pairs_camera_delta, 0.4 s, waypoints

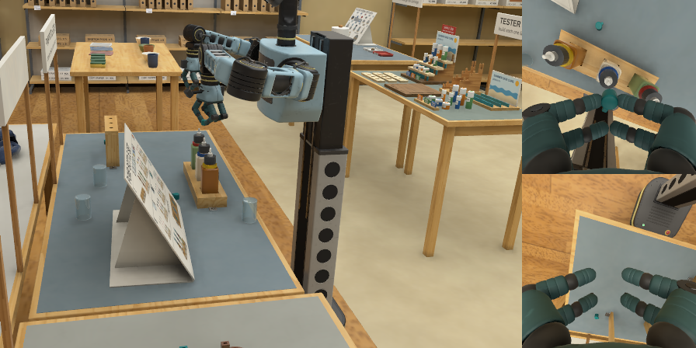R -264 -329 2325, -5 93 35, 50 33 -80, 28, tips 19 -22 109, 19 22 109, -19 22 109, -19 -22 109. L -163 -152 1852, -6 94 35, -63 -31 72, 13, tips 19 15 109, 19 -14 109, -19 -8 106, -19 9 106. Base. Camera 728, 5 -93 -35

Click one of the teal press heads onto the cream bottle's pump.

R: position x=+0 y=+0 z=+0 rotation rx=+0.0 ry=+0.0 rz=+0.0 grip=+1 thumb thumb_x=+0 thumb_y=+0 thumb_z=+0 index index_x=+0 index_y=+0 index_z=+0 middle middle_x=+0 middle_y=+0 middle_z=+0 ring ring_x=+0 ring_y=+0 ring_z=+0 | L: position x=+0 y=+3 z=+1 rotation rx=+0.3 ry=+0.0 rz=-0.2 grip=-13 thumb thumb_x=+0 thumb_y=-4 thumb_z=-2 index index_x=+0 index_y=+6 index_z=-4 middle middle_x=+0 middle_y=+0 middle_z=+0 ring ring_x=+0 ring_y=+0 ring_z=+0 | base forward=+0 left=+0 turn_left=+0.0
